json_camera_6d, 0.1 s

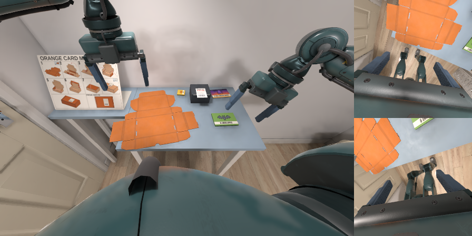R 225 -20 394, -33 62 71, 93 34 14, 110. L -152 -103 350, 0 66 75, 98 -15 13, 110. Base. Head -11 49. Camera 515, 0 -66 -75
{"right": {"position": [0.225, -0.020, 0.394], "rotation": [0.152, -0.706, 0.692, 0.931, 0.338, 0.141], "gripper": 0.110}, "left": {"position": [-0.152, -0.103, 0.350], "rotation": [-0.199, -0.735, 0.648, 0.980, -0.149, 0.131], "gripper": 0.110}, "base": [0.000, 0.000, 0.000], "head": [-0.199, 0.849]}

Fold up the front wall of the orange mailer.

{"right": {"position": [0.189, -0.015, 0.411], "rotation": [0.124, -0.693, 0.710, 0.923, 0.344, 0.175], "gripper": 0.110}, "left": {"position": [-0.152, -0.103, 0.351], "rotation": [-0.198, -0.735, 0.648, 0.980, -0.149, 0.131], "gripper": 0.110}, "base": [0.000, 0.000, 0.000], "head": [-0.202, 0.847]}
